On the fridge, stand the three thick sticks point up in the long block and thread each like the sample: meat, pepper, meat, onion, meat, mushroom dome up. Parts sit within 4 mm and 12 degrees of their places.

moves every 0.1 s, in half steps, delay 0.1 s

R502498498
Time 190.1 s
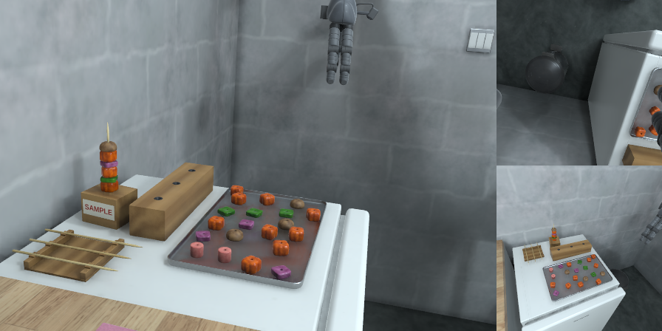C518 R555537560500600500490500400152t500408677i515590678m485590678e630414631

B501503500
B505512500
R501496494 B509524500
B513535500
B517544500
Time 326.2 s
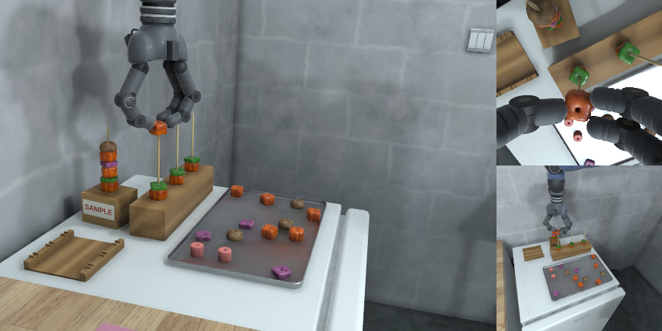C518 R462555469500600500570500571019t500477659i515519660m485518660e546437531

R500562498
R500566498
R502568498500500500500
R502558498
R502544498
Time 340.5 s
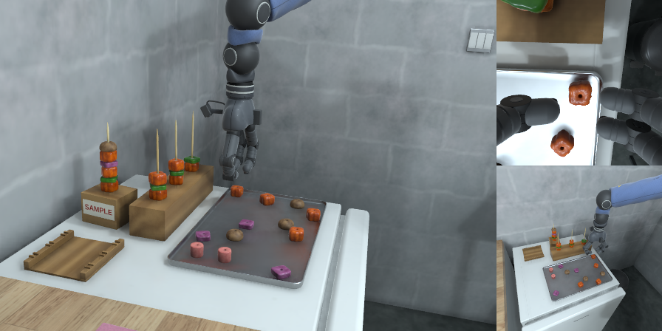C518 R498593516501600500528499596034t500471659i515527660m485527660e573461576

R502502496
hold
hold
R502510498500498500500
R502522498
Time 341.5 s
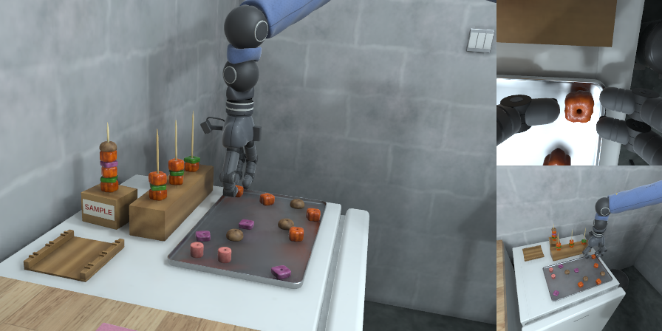C518 R498601516501600500527499596034t500471659i515527660m485527660e571466576

hold
Rt500506500i500495500m500495500
hold
Ri500495500m500495500
Rt500503500i500495500m500495500
Ri500495500m500495500
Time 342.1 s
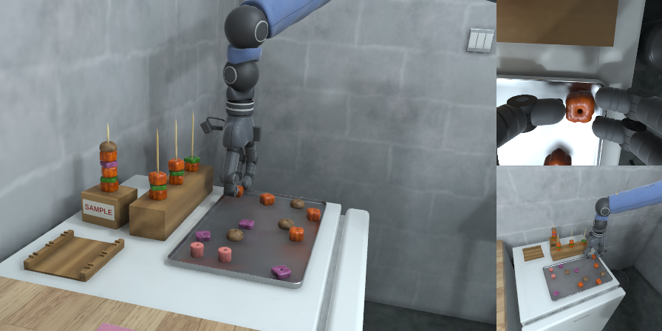C518 R498601515501600500527499596024t500476659i515523660m485523660e571466576

Rt500503499i500495500m500495500
Rt500499499i500500499m500495500
Rt500500498i500499499m500499499
Rt500503498i500498498m500499498
hold
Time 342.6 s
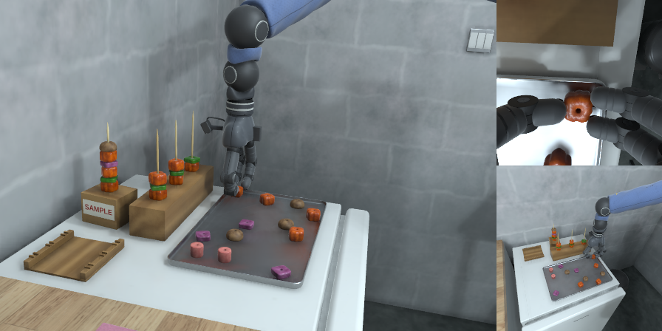C518 R498601515501600500527499596020t500476659i515519660m485518661e571466576

R502490498
R502474498i500497499m500498499
R500452498t500503499i500496499m500498500
R498430498500502500500
R492412495500506500500e510458497
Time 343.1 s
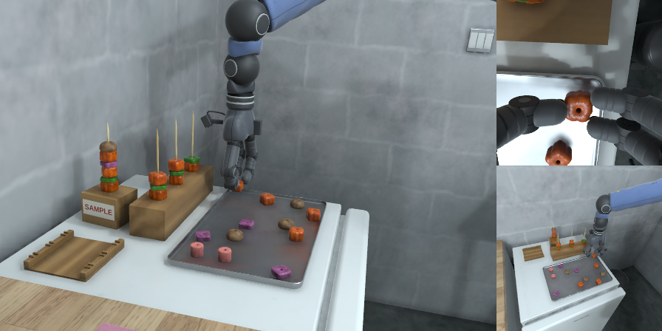C518 R498596515501600500527500596019t500478658i515519660m485518659e573463577

R487402492502514500500t500504499i500496498m500497499
R477394491502520500500i500495498
R471396491500522498500t500505498
R465398488500524498500e489456475
R459404485502524498500i500494498m500496499e482438460
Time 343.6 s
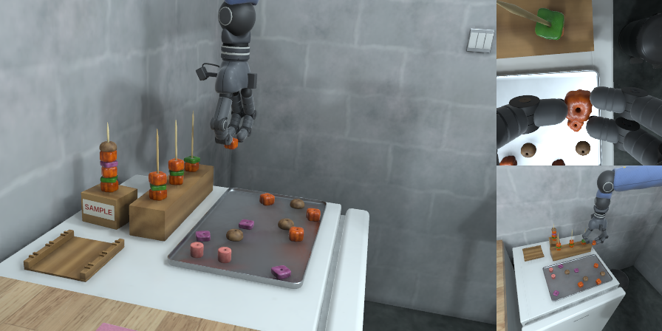C518 R493570514500600500540500592018t500478659i515519660m485518660e575451575

R452414483502522498500e477432449
R448432482500518500500e473454451
R453458485500510500500
R463486488502504500500
R475502491
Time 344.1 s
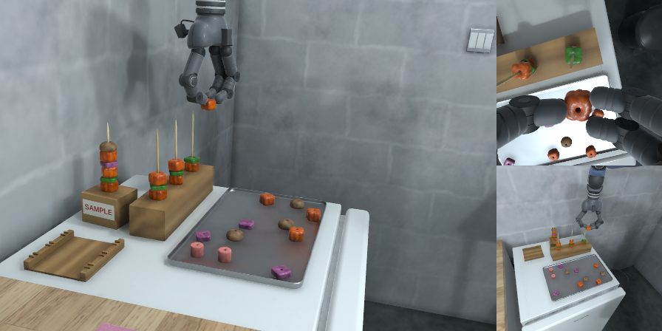C518 R480550510501600500556499583018t500478659i515519660m485517660e570437564

hold
hold
hold
hold
R500496498
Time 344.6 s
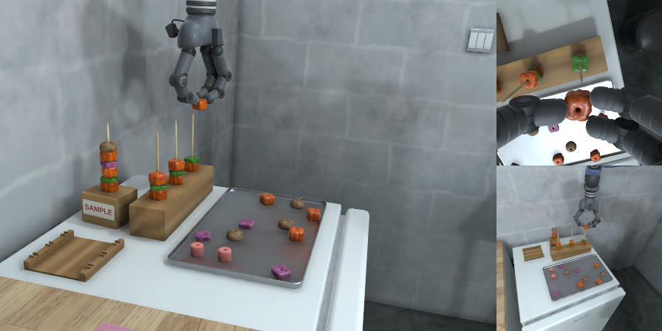C518 R476551510501600501556499583018t500478659i515518660m485517660e567437561

R496498502
R494498503
R494498503
R495498506
R495498506
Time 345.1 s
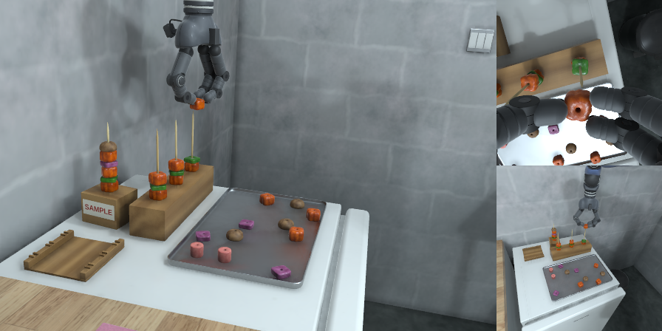C518 R475551511501600501556499583018t500478659i515518660m485517660e566438560

R496498504
R494498503
R496500504
R498502502
R500504500
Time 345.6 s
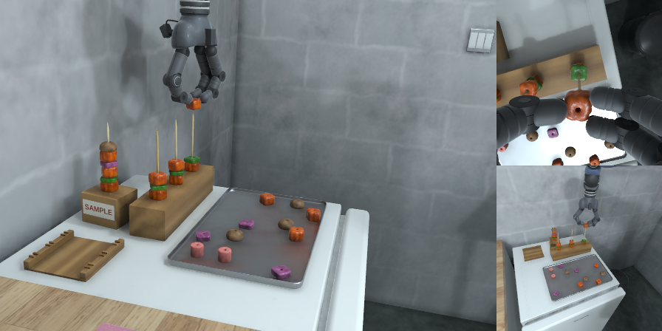C518 R473552513501600501556499583018t500478659i515518660m485517660e566438560

R502506498
R502506498
R502506498
R502504498
hold
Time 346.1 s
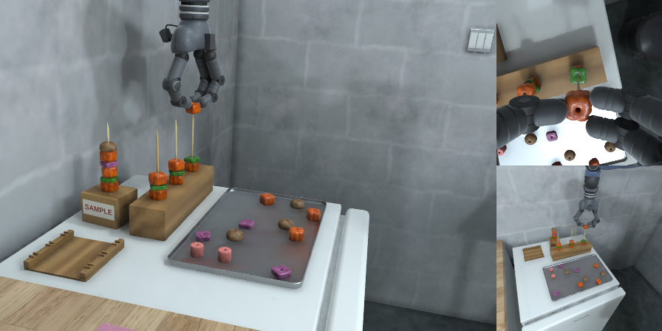C518 R473554513501600501556499583018t500478659i515518660m485517660e565440560

hold
hold
R502506496
R502524496
R502546498
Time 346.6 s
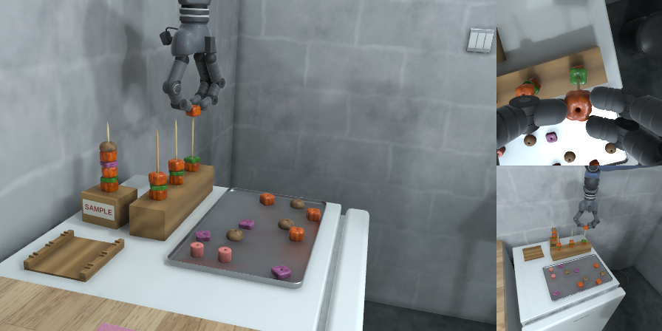C518 R473557513501600501556499583018t500478659i515518660m485517660e565441561

R502562498
R502568498
R502568498
R504556498
R504542496
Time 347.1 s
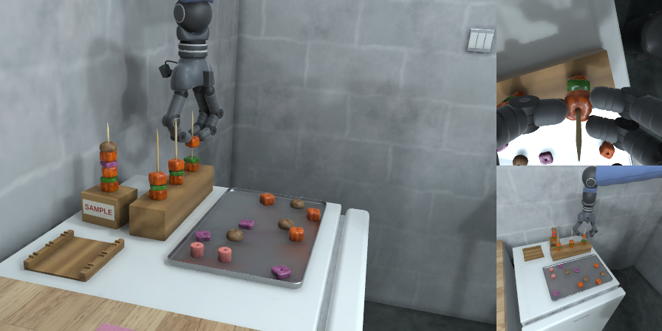C518 R473574513502600501556498583018t500478659i515518660m485517660e561450561

R502524496
R502508498
hold
hold
Rt500504498i500496498m500497498
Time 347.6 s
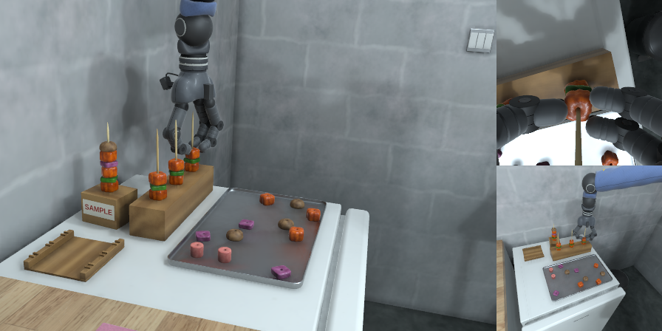C518 R473579513501600501556499583018t500478659i515519660m485517660e560453562

R502496498t500501499i500499499m500499499
Rt500499500i500501500m500501500
R502492496t500498500i500502500m500502500
R502480496t500496500i500504500m500504500
R502462498t500493500i500508500m500509500
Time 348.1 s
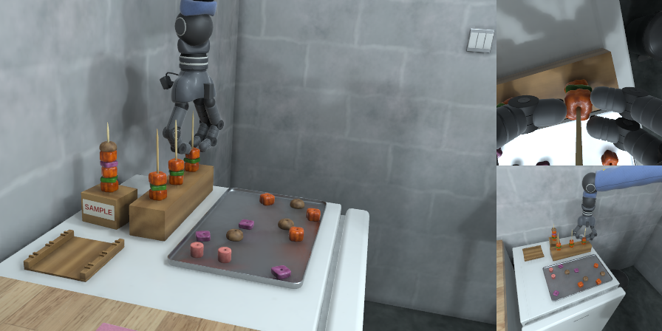C518 R473578513501600501556499583020t500476659i515520660m485518660e561453562

R502440498t500492500i500510500m500511500
R502422498m500509500e511462495
R502414498t500497500
R503414494
R504428486
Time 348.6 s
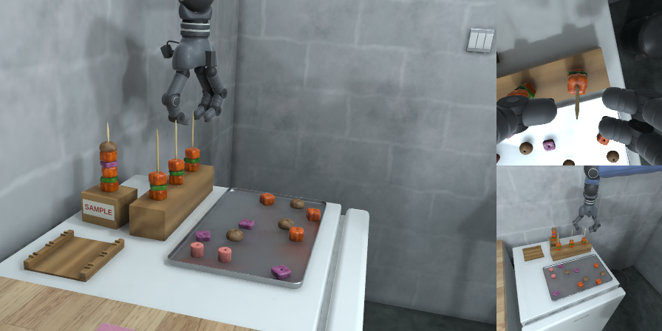C518 R473560513500600501556499583039t500468659i515530660m485530660e564444562

R505448472
R510472451500502500500
R514490431
R517510417e473506473
R520526410e467510468
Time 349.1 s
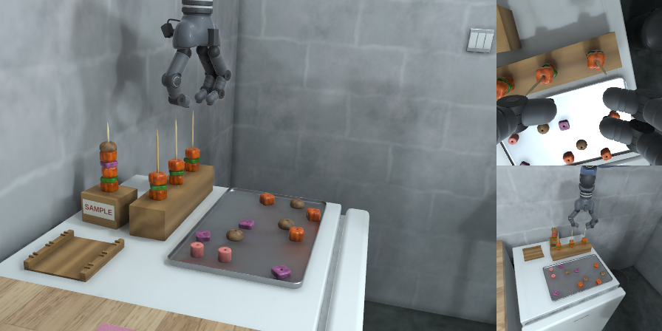C518 R475551501500600501557499582040t500468659i515530660m485530660e564439558

R520538410498502500500e465520470
R520546414
R517552417
R517558421
R517562423498502502500
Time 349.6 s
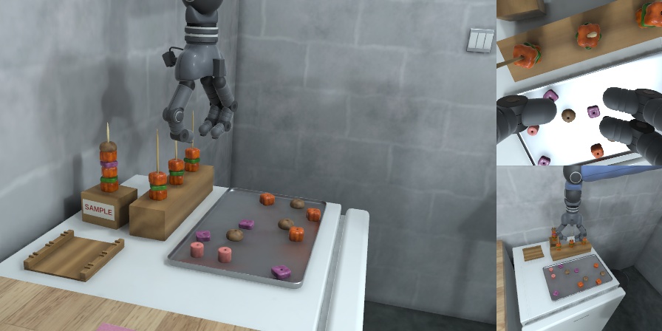C518 R480564477501600500558499582040t500468659i515530660m485530660e554444549

R516566427
R515572437e464544466
R514578445
R510576461
R507570475
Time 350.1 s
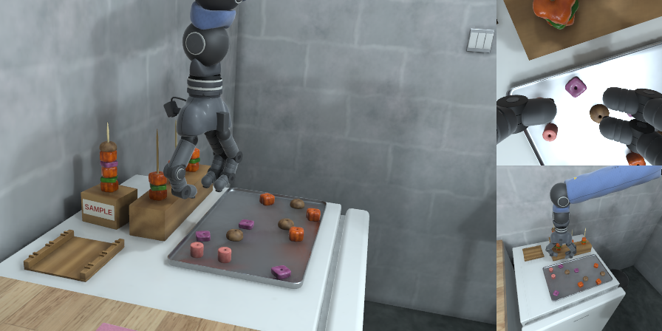C518 R483585460501600500559500581040t500468659i515530660m485530660e544455540

R503552488
R502534496
R504516498
hold
hold
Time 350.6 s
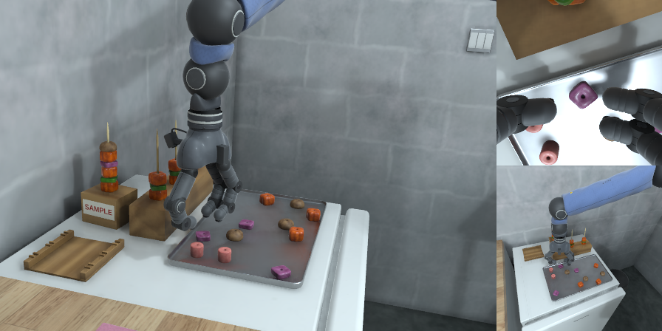C518 R483596458500600499559500581040t500468659i515530660m485530660e541464537

hold
R502512502500502500500
R504528504500504500500
R504534502
R502528498e494518495
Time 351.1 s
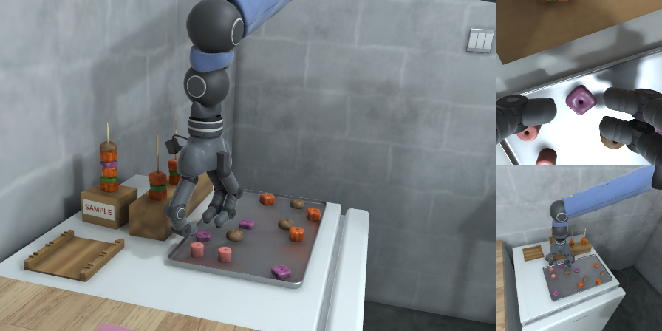C518 R484600459500600499560500580040t500468659i515530660m485530660e540466538

R502514496
hold
hold
hold
Rt500507500i500495500m500495500
Rt500508500
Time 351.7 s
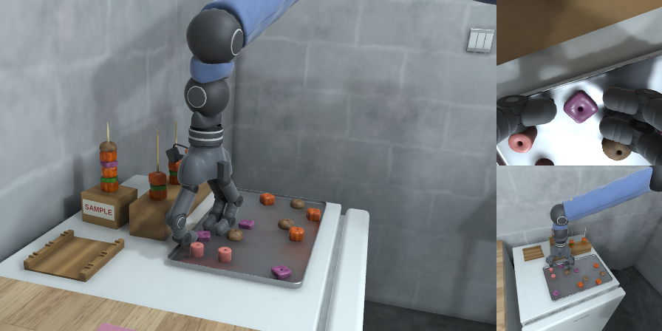C518 R484603459500600499560500580040t500468659i515530660m485530660e540468537

Ri500495500m500495500
R502498498i500494500m500495500
Ri500495500m500495500
Rt500501500i500495500m500495500
Rt500502500i500494500m500495500
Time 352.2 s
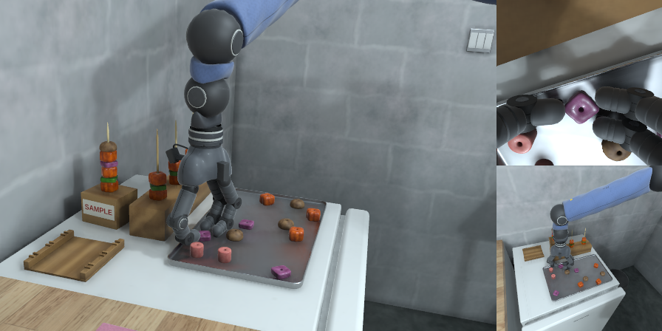C518 R484604459500600499560500580024t500476659i515522660m485523660e540468537

Rt500503500i500495500m500495500
Rt500504500i500494500m500495500
Rt500500499i500499499m500499499
Rt500502498i500497498m500498498
Rt500504497i500496497m500497497
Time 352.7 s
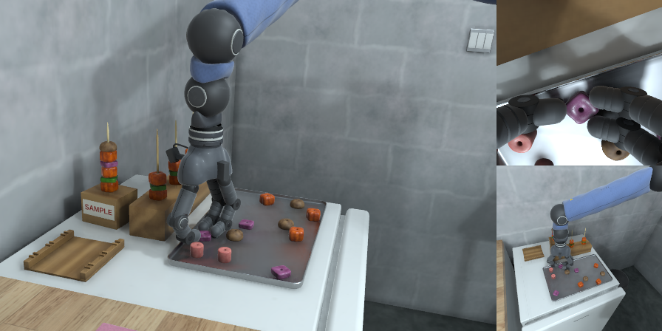C518 R484603459500600499560501580020t500476659i515518661m485519661e540468537

R500494498m500496498
R502482498t500506498i500495498m500495498
R502464498
R500442498
R498422500502502500500
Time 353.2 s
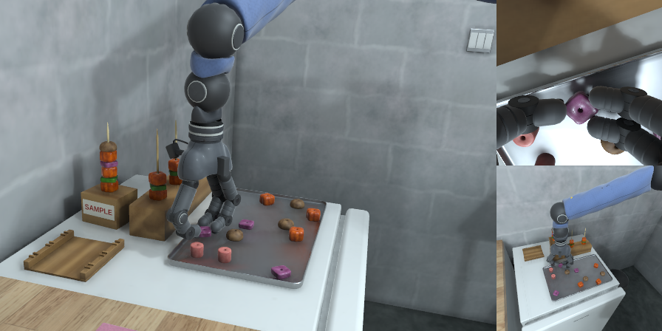C518 R484598459500600499560501580019t500477659i515518661m485519660e541464538

R492408503502504500500
R486398502500506500500e514444500
R479396506500510498500e515442496
R473398507500512498500
R465400508500510498500
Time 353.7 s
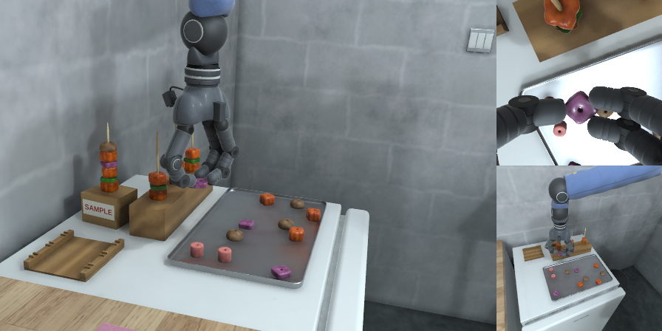C518 R480575460499600499564501577019t500477659i515518661m485519660e545451539

R461406510502508500500e509442477
R458422511502508500500e508434467
R458444511500506500500e502456468
R462474512
R469496511502502500500
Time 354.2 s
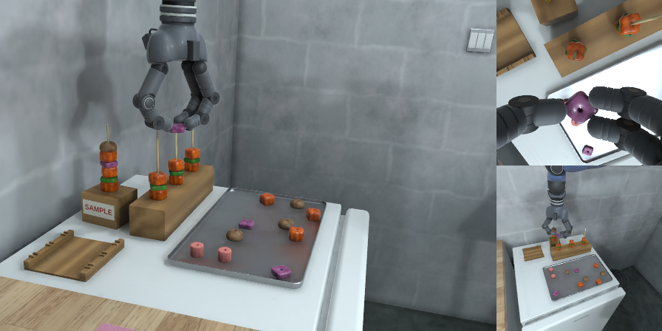C518 R469553464500600499570501571019t500477659i515518661m485519660e548436534

R483502504
hold
hold
hold
hold
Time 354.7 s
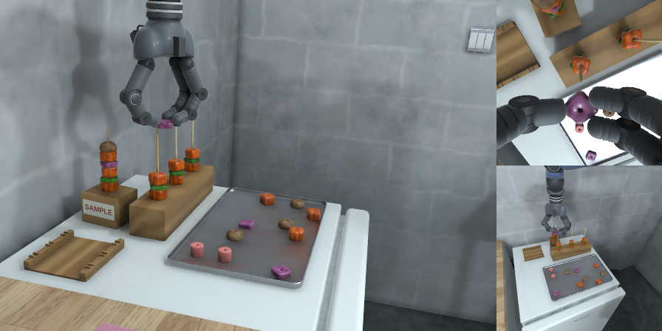C518 R465553465500600500571500571019t500477659i515518661m485519660e547436531

hold
R500500500
R498500502
R496498504
R494498503
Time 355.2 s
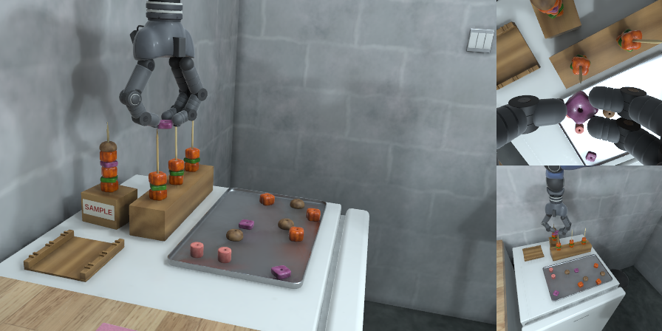C518 R464553466500600500571500571019t500477659i515518661m485519660e546436531

R494498503
R495498506
R495498506
R495498506
R496500504
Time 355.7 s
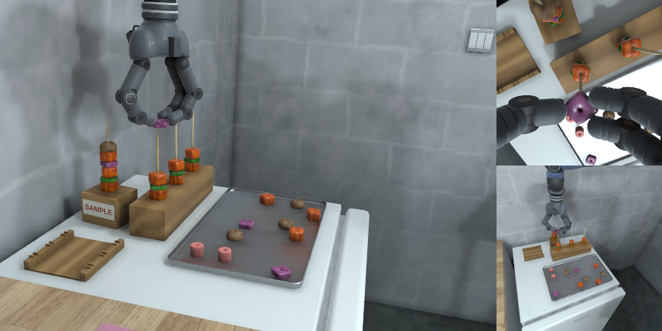C518 R462553468500600500571500571019t500477659i515518661m485519660e546437531

R496500504
R496500504
R498502502
R500504498
R502506498
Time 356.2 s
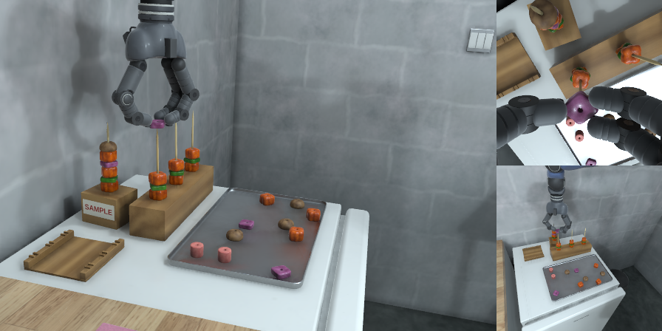C518 R461554469500600500571500571019t500477659i515518661m485519660e546438531

R502508498
R502508498
R502504496
hold
hold
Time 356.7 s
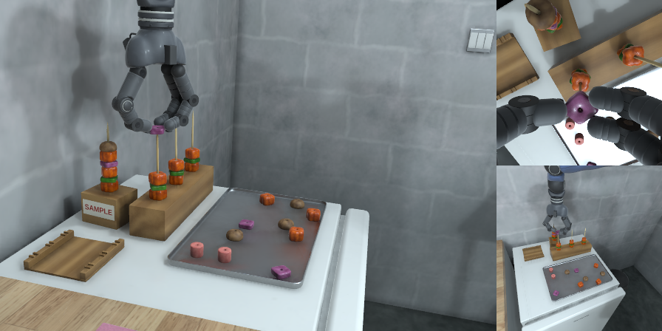C518 R461557469500600500571500571019t500477659i515518661m485519660e545439531

hold
R502508498
R502530498
R502552498
R502568500
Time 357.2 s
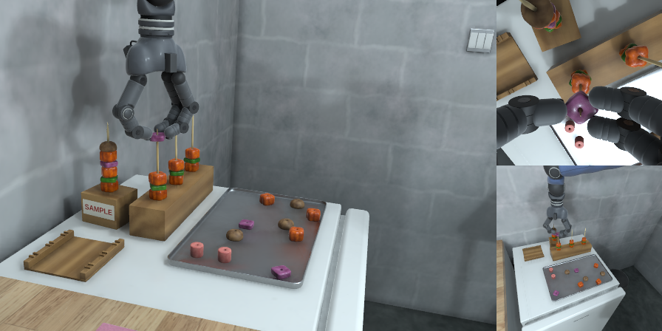C518 R461562469500600500571500571019t500477659i515518661m485519660e544441531

R502566498
R502552498t500504498m500496498
R502530498i500496498
hold
R502498498
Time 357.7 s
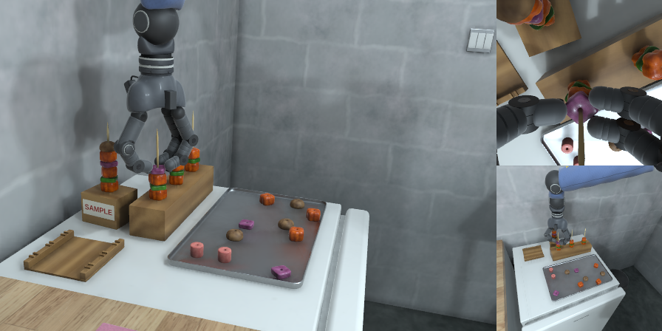C518 R461576470500600500571500571019t500477659i515518661m485519660e541450532

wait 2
Rt500502499i500498499m500498499
Rt500499500i500499500m500499500
R502494498t500498500i500502500m500502500
R502492498t500497500i500503500m500503500
R502478496t500495500i500507500m500506500
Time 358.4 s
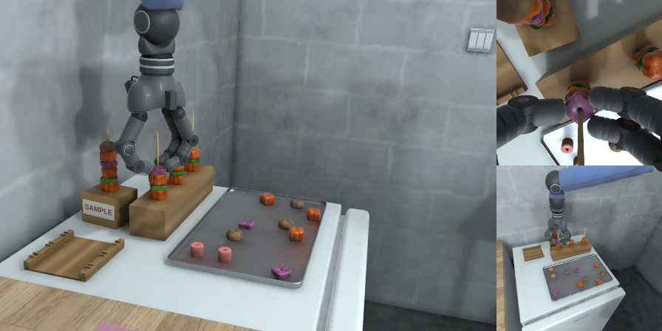C518 R461576470500600500571500571019t500476659i515518661m485519660e541450532

R502460496i500508500m500507500
R502438498
R502424498
R502424498e511462493
R506438499e509468493
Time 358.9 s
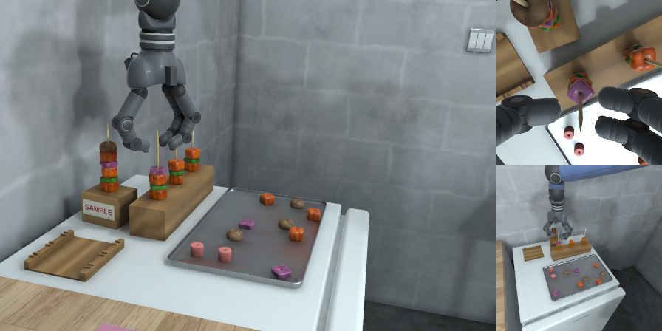C518 R461563470499600500571501571032t500472659i515526661m485526660e544444533

R520458500e511480505
R538478502i500500499e516490520
R560498507e520500536
R578518509500502500500e523512549
R586536508498516498500e522526555
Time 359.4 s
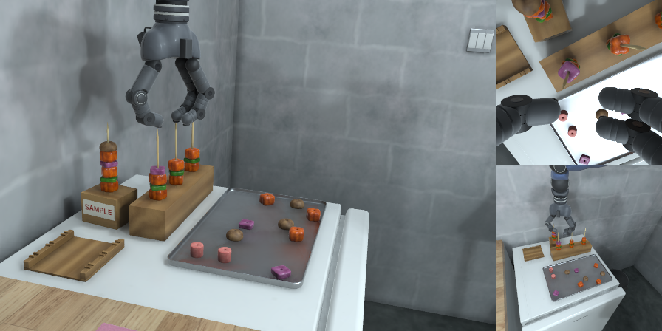C518 R469554471499600500571500571033t500471659i515527660m485527660e549437538

R586548506498534498500e520536555
R578552507500550500500
R568552506500560498500
R560552503500566498500
R554554502500566500500
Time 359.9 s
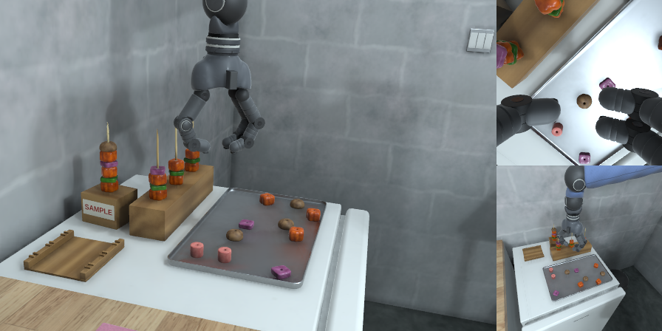C518 R490567473500600500591501541033t500471659i515527660m485527660e555446552

R550562504500566500500e505550529
R544568503500564498500e501552524
R534572502500550498500e496558518
R524572501500536500500e493554509
R512558497500520500500e493542505
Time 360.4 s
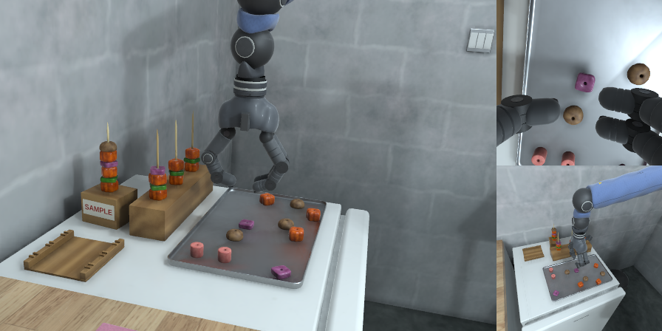C518 R503586474500600500599500483033t500471659i515527660m485527660e555460558

R506540497e494530501
R504518498
R502502498
hold
hold
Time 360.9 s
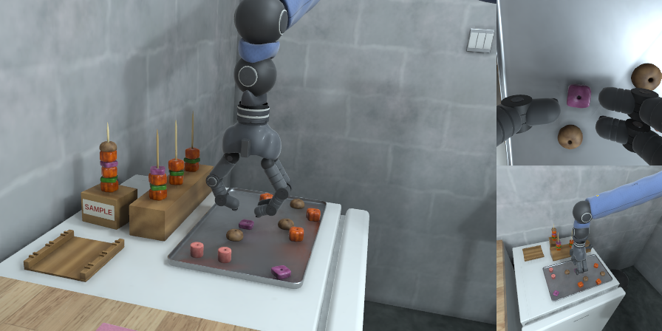C518 R504596475500600500597500474033t500471659i515527660m485527660e554466558

R500514496500508500500
R498530496500514500500
R500532496
R500526498500502502500
R502514498
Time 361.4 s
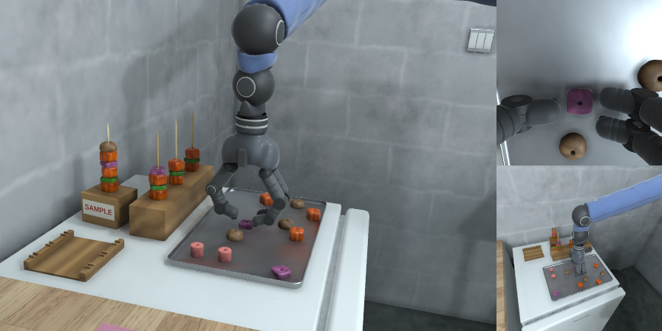C518 R504601474501600500595499469033t500471659i515527660m485527660e553470558

hold
hold
hold
Rt500505499i500496500m500495499
Ri500495500
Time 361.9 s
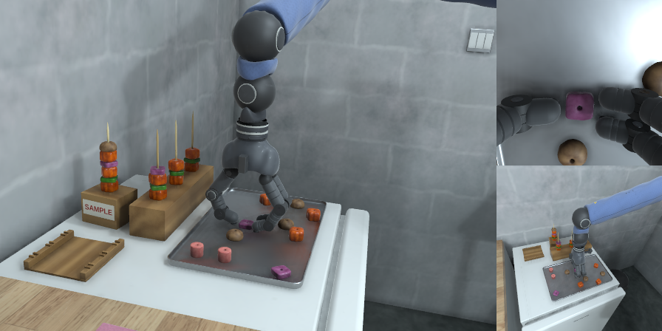C518 R504603474500600500595500469033t500471659i515527660m485527660e553471558

Rt500505500m500495500
Rt500503500i500495500m500495500
Rt500502500i500495500m500495500
Rt500503500i500495500m500495500
Rt500503500i500495500m500495500
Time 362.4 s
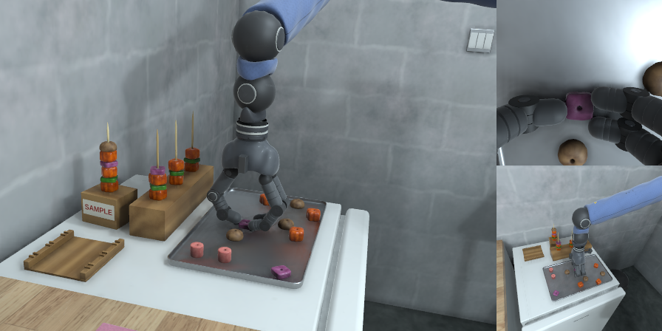C518 R504603474500600500595500469019t500477659i515519660m485519660e553471558

Rt500500499i500499499m500500499
Rt500502498i500498498m500498498
Rt500504497i500497497m500497497
R502496498
R502484498t500505498i500496499m500496499
